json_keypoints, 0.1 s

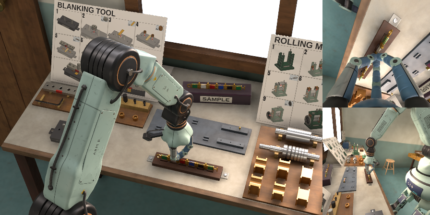R 378 -198 851, 0 1 -100, 99 -14 0, 0, tips 0 -5 146, 5 3 147, -5 3 146. Camera -641 -396 2171, 67 16 -73, 18 -98 -5
{"arm": {"points": [377.3, -198.6, 971.3, 367.6, -196.6, 851.3, 387.4, -199.4, 851.3], "thumb": [0.0, -5.4, 146.4], "index": [5.0, 3.2, 146.9], "middle": [-4.8, 3.5, 146.5]}}

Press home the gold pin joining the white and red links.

{"arm": {"points": [378.7, -200.7, 979.3, 368.8, -198.5, 859.3, 388.6, -201.3, 859.3], "thumb": [0.0, -4.4, 145.4], "index": [3.0, 2.2, 145.9], "middle": [-3.8, 2.5, 145.5]}}
